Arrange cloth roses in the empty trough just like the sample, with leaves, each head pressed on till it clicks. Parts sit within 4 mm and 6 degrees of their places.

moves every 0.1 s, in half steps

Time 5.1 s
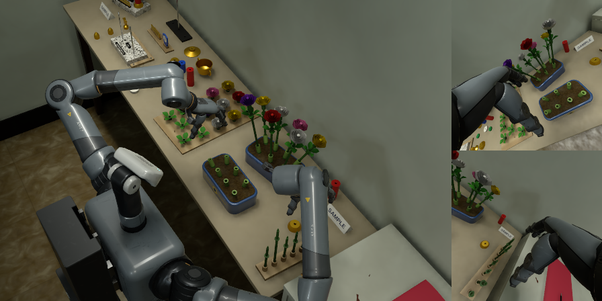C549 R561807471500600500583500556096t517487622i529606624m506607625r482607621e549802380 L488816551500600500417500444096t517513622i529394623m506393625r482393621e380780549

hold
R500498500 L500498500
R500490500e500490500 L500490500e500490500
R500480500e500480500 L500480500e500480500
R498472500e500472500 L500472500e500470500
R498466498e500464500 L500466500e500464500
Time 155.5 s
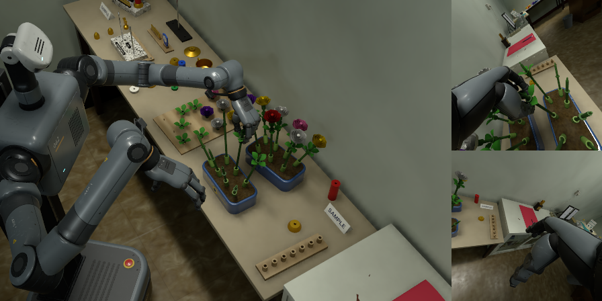C549 R472767449500600500598500480096t517487622i529606623m506607625r482607621e399762393 L517828552496599489434506575008t517471622i525438624m506455563r487458557e429812613

L498510500
L498508500
L500506500
hold
hold
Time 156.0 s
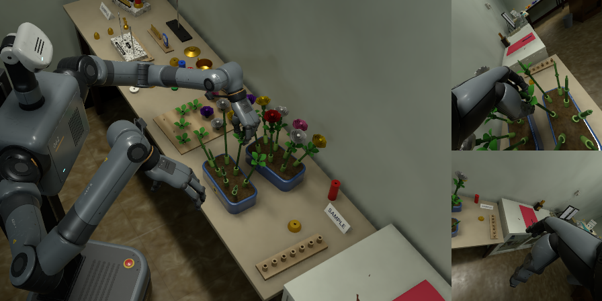C549 R472767449500600500598500480096t517487622i529606623m506607625r482607621e399762393 L517829552496599489434506575008t517471622i525438624m506455563r487458557e428813613

hold
Lt500497499i500503499
Lt500501500i500501500
Li500499500
Lt500501500i500498500
Lt500502500i500497500
Lt500503500i500497500
Lt500510501i501489501m500501504r500501504
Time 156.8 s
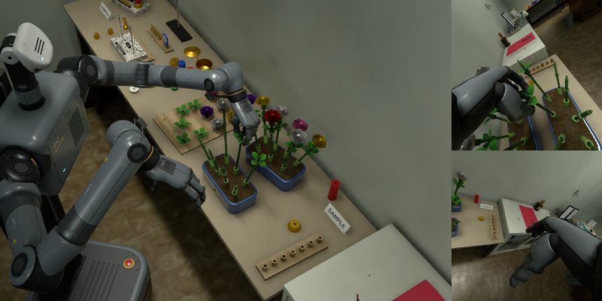C549 R472767449500600500598500480096t517487622i529606623m506607625r482607621e399762393 L517829552496599489434506575012t517474622i525435624m506455563r487458557e428813613

Lt500512501i501486501m500502507r500502506
Lt500511501m500502507r500502506
Lm500500507r500501506
Li500497500
Lm500499503
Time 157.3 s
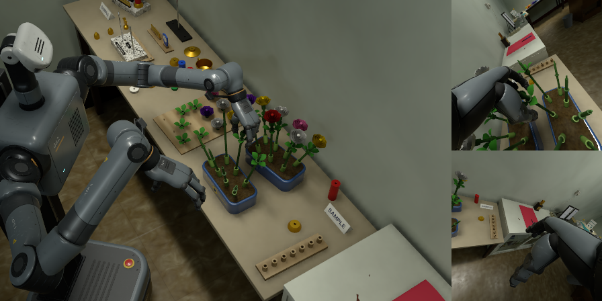C549 R472767449500600500598500480096t517487622i529606623m506607625r482607621e399762393 L517829552496599489434506575031t517487624i526421625m506457572r487460565e428813613

Lm500500502r500500501
hold
Lr500500501
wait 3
L500490500
L502472502
L504458502
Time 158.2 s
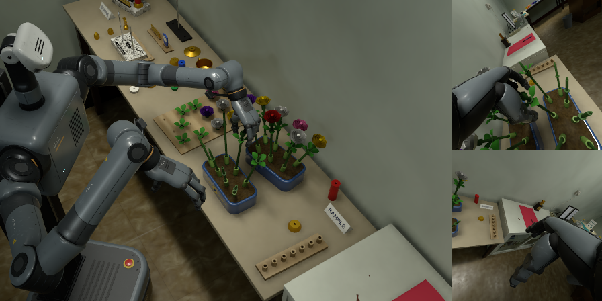C549 R472767449500600500598500480096t517487622i529606623m506607625r482607621e399762393 L517827552496599489434506575033t516487624i527420625m506456575r487460567e429812613

L504452504
L504450504
L504452502
L500456504
L495464511
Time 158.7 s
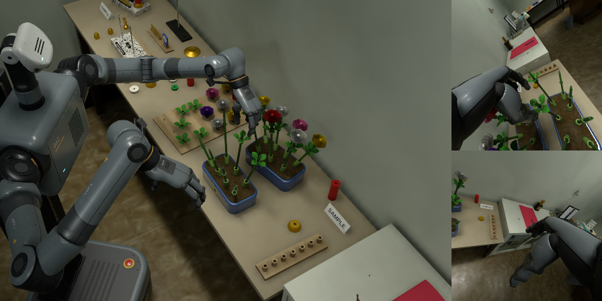C549 R472767449500600500598500480096t517487622i529606623m506607625r482607621e399762393 L518814553496599489434506575033t516487624i527420625m506456575r487460567e433807613

L481474528
L463480550502500500500
L448484570
L437488582502498500500
L435494586504498500500
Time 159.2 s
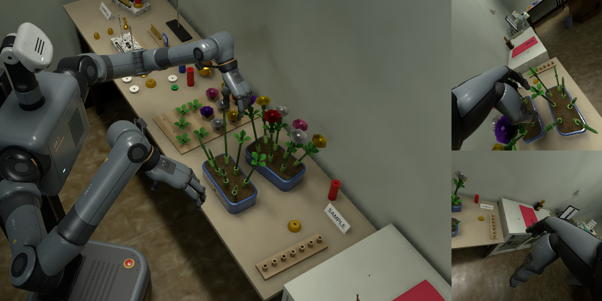C549 R472767449500600500598500480096t517487622i529606623m506607625r482607621e399762393 L508809568497599490433505574033t516487624i527420625m506456575r487460567e423806622

L440500589504498500500
L448514588504498500500
L454532588504498502500
L461552581504498502500
L468572570504498500500
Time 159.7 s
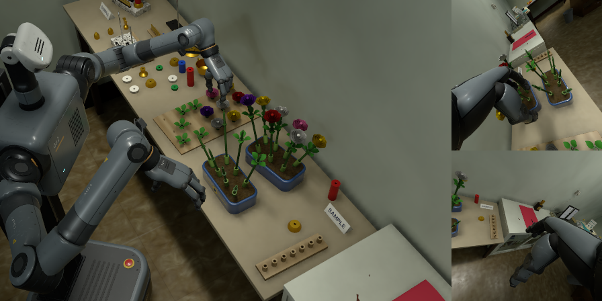C549 R472767449500600500598500481096t517487622i529606623m506607625r482607621e399762393 L494815591498600494431503573033t516487624i527420625m506456575r487460567e403810628

L470588558504498500500
L471594546504498500500
L472596537506498499500
L472598533
L473602531504498500500
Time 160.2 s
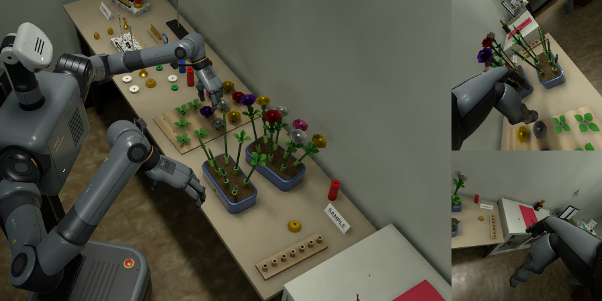C549 R472767449500600500598500480096t517487622i529606623m506607625r482607621e399762393 L487840604499600497430502572033t516487624i527420625m506456575r487460567e387818626

L475602527504498500500
L478602521504498500500
L483602514
L489592507
L494568503502500500500
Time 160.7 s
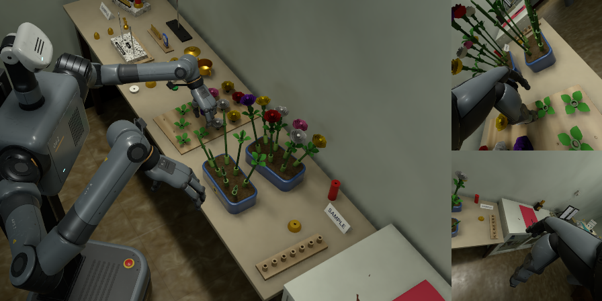C549 R472767449500600500598500480096t517487622i529606623m506607625r482607621e399762393 L482867609500600499429500571033t516487624i527420625m506456575r487460567e379823621

L498542500
L500516500
L500502500
hold
hold
hold
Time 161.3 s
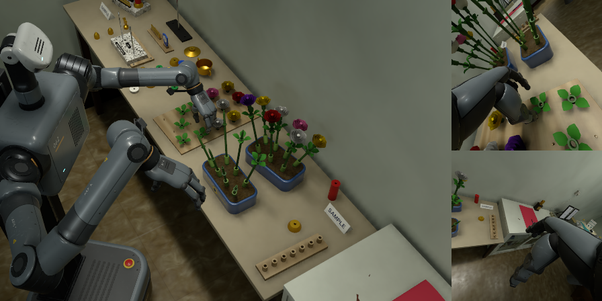C549 R472767449500600500598500480096t517487622i529606623m506607625r482607621e399762393 L482873609500600500429500571033t517487624i527420625m506456575r487460567e379824620

L494516499500502498500
L490532497
L492538497500502500500
L496538498
L498536498
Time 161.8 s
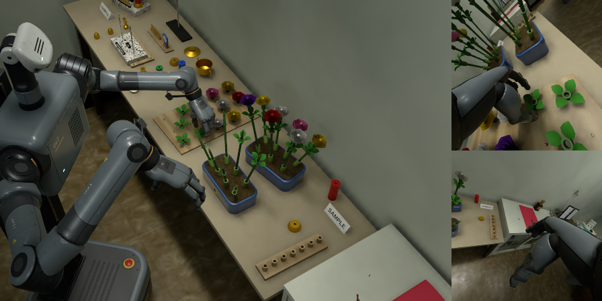C549 R472767449500600500598500480096t517487622i529606623m506607625r482607621e399762393 L480880609500600500430500572033t517487624i527420625m506456575r487460567e378826618

L500532500
L500518500
L500506500
hold
hold
Lt500495500i499505500
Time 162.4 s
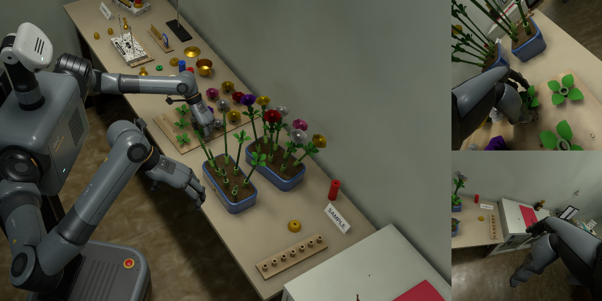C549 R472767449500600500598500480096t517487622i529606623m506607625r482607621e399762393 L481885609500600500430500572033t517487624i527420625m506456575r487460567e378827617

hold
hold
Lt500496500i499505500
Lt500496500
Li499505500
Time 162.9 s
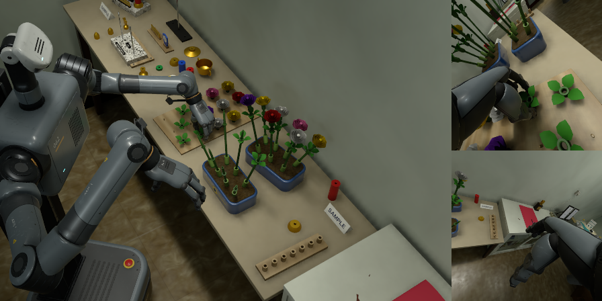C549 R472767449500600500598500480096t517487622i529606623m506607625r482607621e399762393 L481885609500600500430500572023t517481624i526427625m506456575r487460567e378826617

Lt500496500i499505500
Lt500496500i499505500
Lt500496500i499505500
Lt500496500i499505500
Lt500495500i499505500
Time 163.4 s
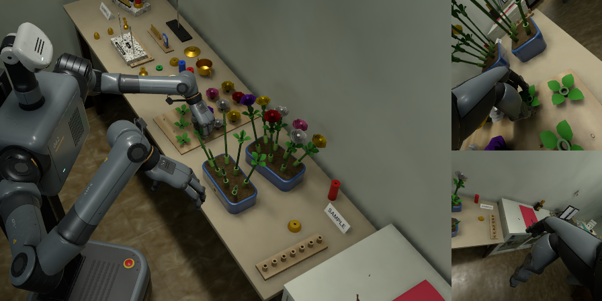C549 R472767449500600500598500480096t517487622i529606623m506607625r482607621e399762393 L481885609500600500430500572014t517476624i525434625m506456575r487460567e378826617

Lt501498499i500502499
Lt501494499i500506498m500500498r500499498
Lt501490498i499509497m500500497r500500497
hold
Lt501490498i499509498m500500497r500500497
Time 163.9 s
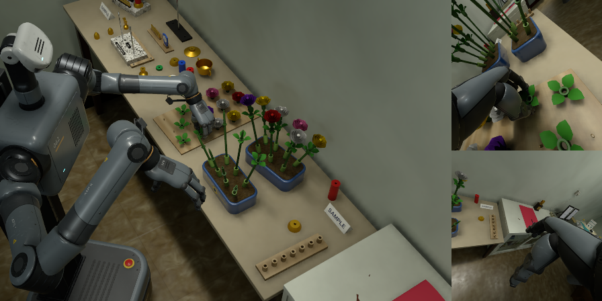C549 R472767449500600500598500480096t517487622i529606623m506607625r482607621e399762393 L481885609500600500430500572011t516473623i525436624m506456572r487460564e378826617

Li499510497m500500497r500500497
Lm500500497r500500497
Lm500500497r500500497
L500488500
L500468500m500500497r500499497
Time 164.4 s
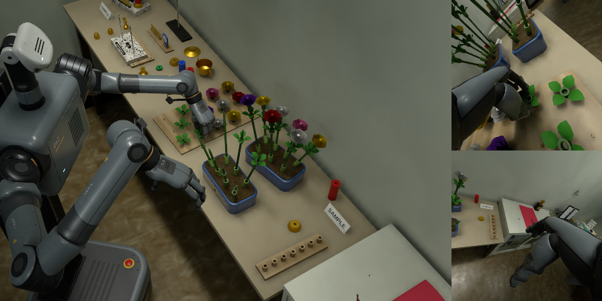C549 R472767449500600500598500480096t517487622i529606623m506607625r482607621e399762393 L481883609500600500430500572010t516473623i525437624m506456568r487460560e378826617

L500444496502500500500
L501418490504500500500m500500497r500499498e495488513
L502402484506500501500e500484514
L503398477508502501500
L505398471508502501500t502490498m500499498r500499499
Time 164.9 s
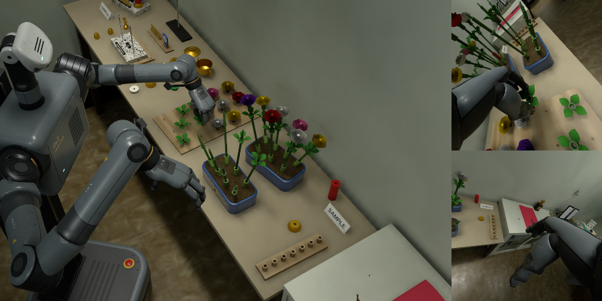C549 R472767449500600500598500480096t517487622i529606623m506607625r482607621e399762393 L481859605500600506431496572010t516473623i525437624m506456564r487458557e378822621

L506398465508502501500
L507402459508502503500
L509406453510502503500
L512410442510500501500
L515416434508500501500
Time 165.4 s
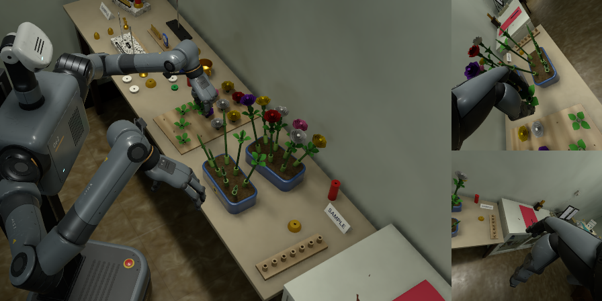C549 R472767449500600500598500480096t517487622i529606623m506607625r482607621e399762393 L483833592499599515432489572011t516473623i525437624m506455563r486458557e387816627

L518426426508502501500
L521436419510502501500
L524448411510502501500
L528458406508502501500
L529470402508502501500e598476475
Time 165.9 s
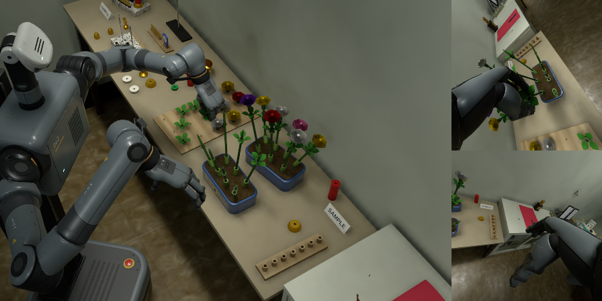C549 R472767449500600500598500480096t517487622i529606623m506607625r482607621e399762393 L489818569499597524433481572011t516473623i525437624m506455563r486458557e410807628

L533480400508502501500e600482461
L535490397508500499500e597486449
L537498397508500499500
L537504397508502499500
L537510397508504499500
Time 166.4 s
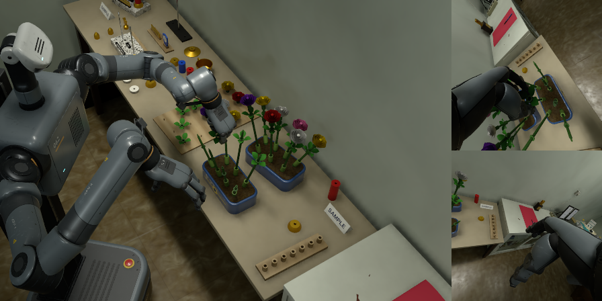C549 R472767449500600500598500480096t517487622i529606623m506607625r482607621e399762393 L498817542498594533434474570011t516473623i525437624m506455563r486458557e436803613

L539516399508502499500
L539522401510502499500
L539526401510502501500
L539528401508502501500
L538528407506502499500
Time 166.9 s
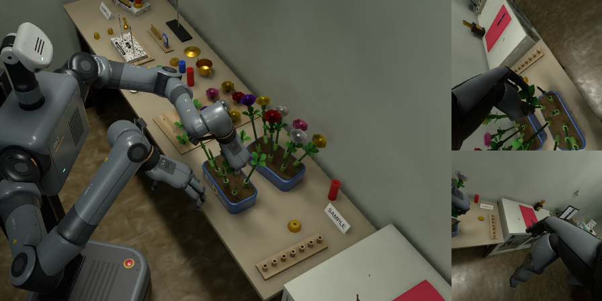C549 R472767449500600500598500480096t517487622i529606623m506607625r482607621e399762393 L509823515497591542435467568011t516473623i525437624m506455563r486458557e452800589

L533528420
L524526445500502498500
L511526477
L504522498
hold
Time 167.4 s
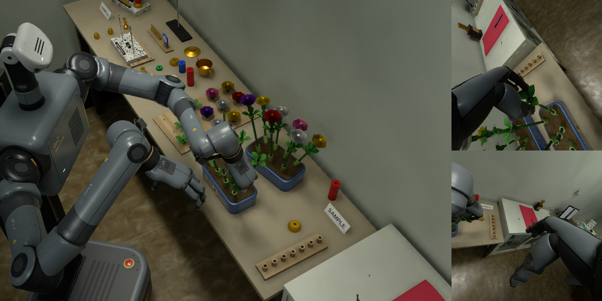C549 R472767449500600500598500480096t517487622i529606623m506607625r482607621e399762393 L513829506498590543435466568011t516473623i525437624m506455563r486458557e455800577

hold
hold
hold
L501514508500500502500
L500530518502502504500
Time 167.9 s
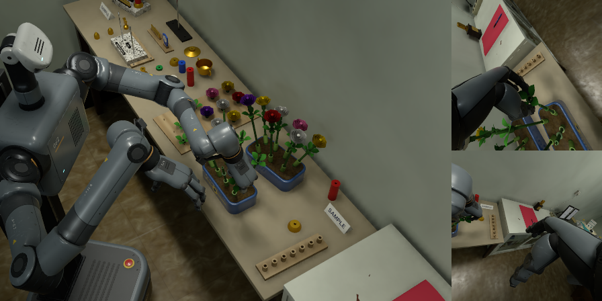C549 R472767449500600500598500480096t517487622i529606623m506607625r482607621e399762393 L513831507498590543435466568011t516473623i525437624m506455563r486458557e455801578

L500534520
L500528514500500502500
L499516506
L498506502
hold
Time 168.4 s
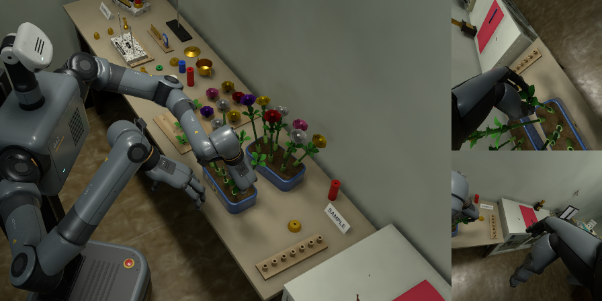C549 R472767449500600500598500480096t517487622i529606623m506607625r482607621e399762393 L513836510497590544436464568011t516473623i525437624m506455563r486458557e453803580

hold
hold
L500504502
L500508504
L498510504
L498508504
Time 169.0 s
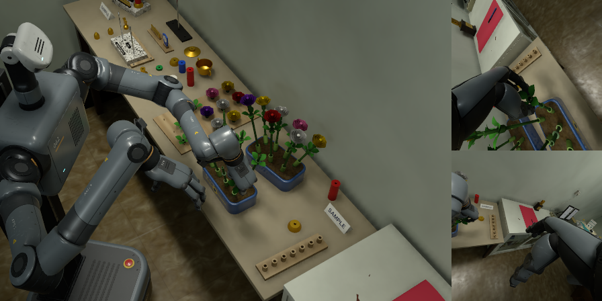C549 R472767449500600500598500480096t517487622i529606623m506607625r482607621e399762393 L513838510497590544436465568011t516473623i525437624m506455563r486458557e453804581

L499508506
L499510506
L499510506
L501510506
L501510506
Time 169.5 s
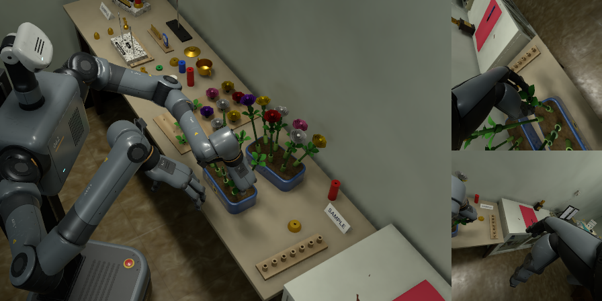C549 R472767449500600500598500480096t517487622i529606623m506607625r482607621e399762393 L513841512497590544436464568011t516473623i525437624m506455563r486458557e452805582

L499510506
L498508504
L498508504
L498510504
L498510504
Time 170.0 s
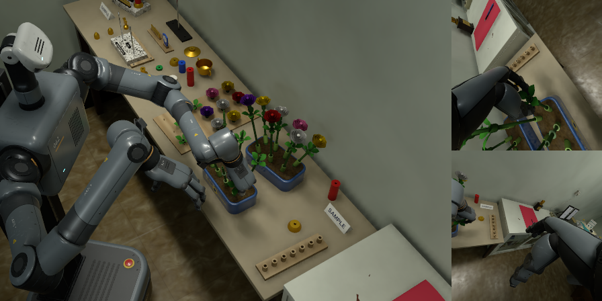C549 R472767449500600500598500480096t517487622i529606623m506607625r482607621e399762393 L513843513497590544436465568011t516473623i525437624m506455563r486458557e451806583

L501510506
L501508506
L498508504
L498510504
L500510504
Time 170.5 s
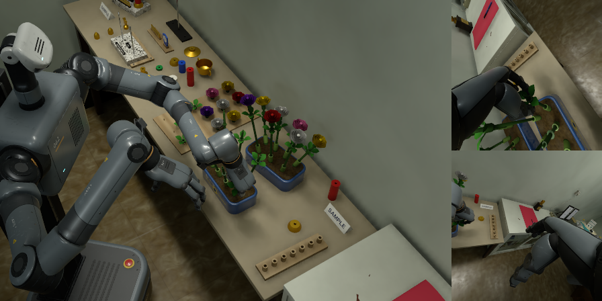C549 R472767449500600500598500480096t517487622i529606623m506607625r482607621e399762393 L513846514497590544436465568011t516473623i525437624m506455563r486458557e450807584

L501510506
L499510506
L498510504
L498508504
L498508504
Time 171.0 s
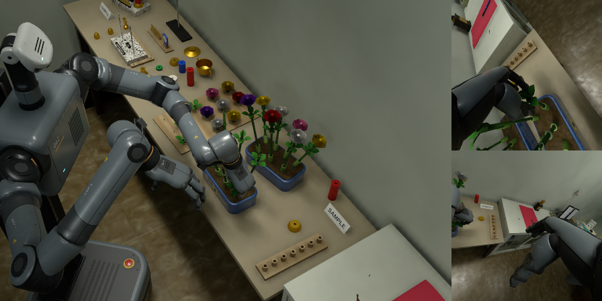C549 R472767449500600500598500480096t517487622i529606623m506607625r482607621e399762393 L512848516497590544436465568011t516473623i525437624m506455563r486458557e449808585

L500506502
L500506502
hold
hold
hold
Lt502495499i500504499
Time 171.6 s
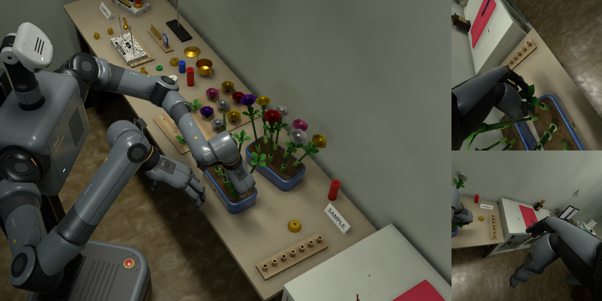C549 R472767449500600500598500480096t517487622i529606623m506607625r482607621e399762393 L513849516497590544436465568010t516473623i525437624m506455563r486458557e449808586

Lt500501500i500501500
Li500499500
Lt500501500i500499500
Lt500502500i500498500
Lt500503500i500497500
Lt500509500i501489500m500501504r500501504
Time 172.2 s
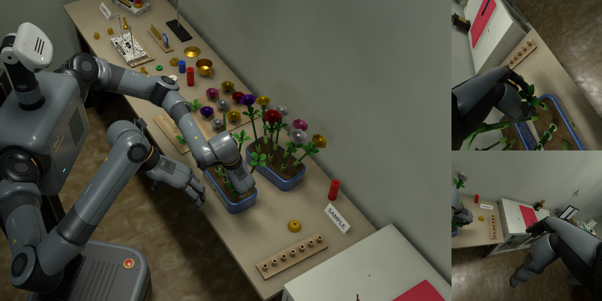C549 R472767449500600500598500480096t517487622i529606623m506607625r482607621e399762393 L513849516497590544436465568016t516477623i525434624m506455563r486458557e449808586

Lt500512500i501486500m500502507r500502506
Lt501509500m500501509r500502508
hold
Lm500499505r500500504
hold
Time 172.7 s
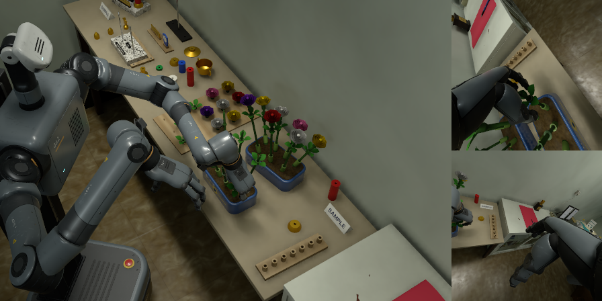C549 R472767449500600500598500480096t517487622i529606623m506607625r482607621e399762393 L513849516497590544436465568032t517487623i527420624m506456573r487460566e449808586

hold
Lm500500501
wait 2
L500490496
L501474488
L502460482
L502454478
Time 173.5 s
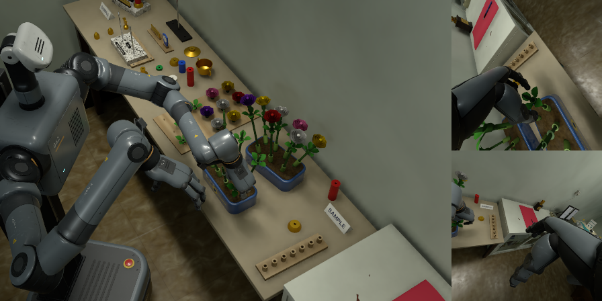C549 R472767449500600500598500480096t517487622i529606623m506607625r482607621e399762393 L513845514497590544436465568033t517487623i527420624m506456575r487460566e450806584

L500454478
L502456478
L500460486
L498464498
L491464523
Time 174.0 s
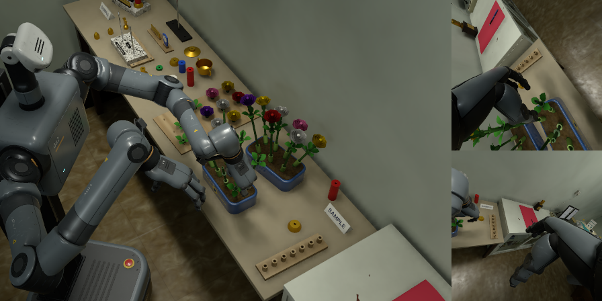C549 R472767449500600500598500480096t517487622i529606623m506607625r482607621e399762393 L513833510497590544436465568033t517487623i527420624m506456575r487460566e453802580

L482460556
L477458581
L474456593
L473458598500496500500e469488582
L473460600500492498500
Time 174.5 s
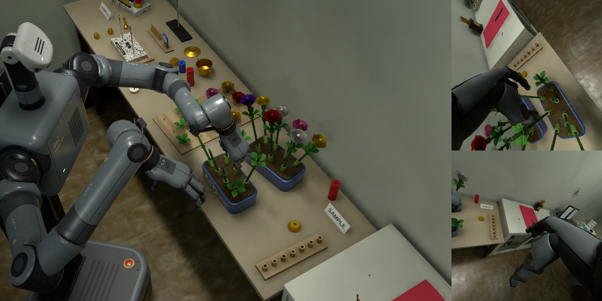C549 R472767449500600500598500481096t517487622i529606623m506607625r482607621e399762393 L507822530497590543435465568033t517487623i527420624m506456575r487460566e448801598

L473462602498482496500
L473464604495472494500
L475466603493466495500
L476470605493464493500
L478474607493464493500
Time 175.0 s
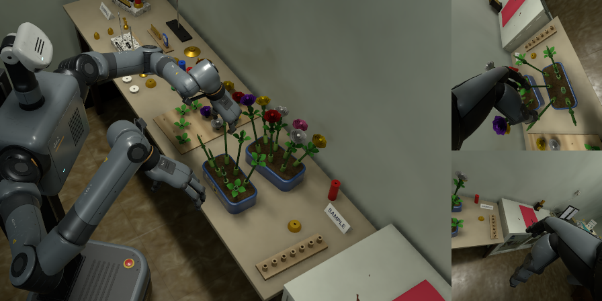C549 R472767449500600500598500481096t517487622i529606623m506607625r482607621e399762393 L500813558493593537419473551033t517487623i527420624m506456575r487460566e434799618

L478480607493464493500
L480488607493464491500
L484496608493464491500
L486512606493464493500
L489532602493466493500
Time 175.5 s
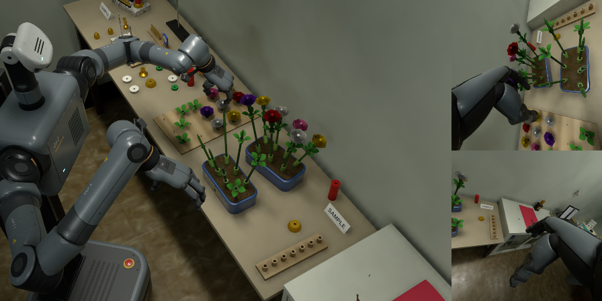C549 R472767449500600500598500481096t517487622i529606623m506607625r482607621e399762393 L496810584490596527405483526033t517487623i527420624m506456575r487460566e413800630

L492554591495466492500
L490576576495464492500
L484590556495464491500
L476598537493464491500
L464600518493464491500
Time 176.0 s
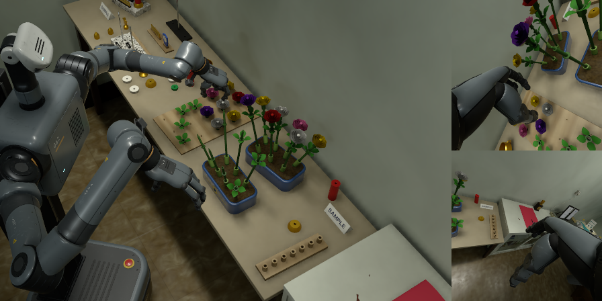C549 R472767449500600500598500480096t517487622i529606623m506607625r482607621e399762393 L492831605490598515401492491033t517487623i527420624m506456575r487460566e393811630

L451596508493466491500
L442590501495466491500
L433586495495466491500
L426582490493466491500
L424578486491464493500
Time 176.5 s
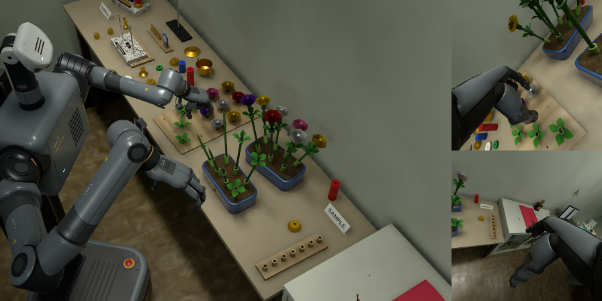C549 R472767449500600500598500480096t517487622i529606623m506607625r482607621e399762393 L476856605496600506408498460033t517487623i527420624m506456575r487460566e370821621

L428570486493466493500
L436562487495472492500
L453550491495480494500
L475540495
L494528499
